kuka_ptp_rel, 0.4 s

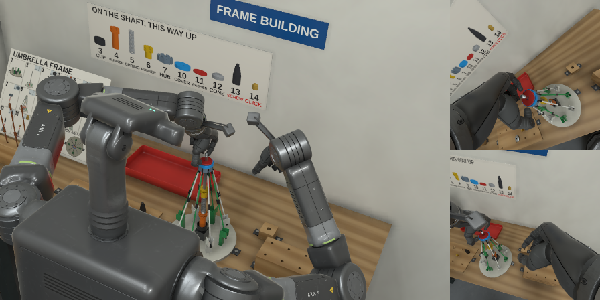R joints 61 27 -28 118 50 -101 68, 490 -94 380, 4 50 -87, 100 -9 0, 5, tips 15 32 124, 16 61 125, 6 43 74, -10 41 66, -22 40 59. L joints 104 28 -97 93 70 -78 69, 549 88 286, -12 5 -99, -99 -2 12, 26, tips 16 -19 106, 16 -77 108, 6 -43 74, -10 -41 65, -22 -40 59. Torso joints 275. Base. Camera -572 -457 1247, 74 32 -59, 44 -90 6

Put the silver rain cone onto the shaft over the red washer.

R: GRIP(5.0)
L: PTP_REL {A1 -0.32, A2 6.98, A3 0.43, A4 4.40, A5 -1.17, A6 0.39, A7 -0.20}
L: GRIP(21.2)
L: SET_thumb({thumb_x 0.3, thumb_y -5.3, thumb_z -1.5})
L: SET_index({index_x 0.0, index_y 5.0, index_z -1.8})
L: SET_middle({middle_x 0.0, middle_y 0.0, middle_z -2.1})
L: SET_little({little_x 0.7, little_y 0.4, little_z 0.1})
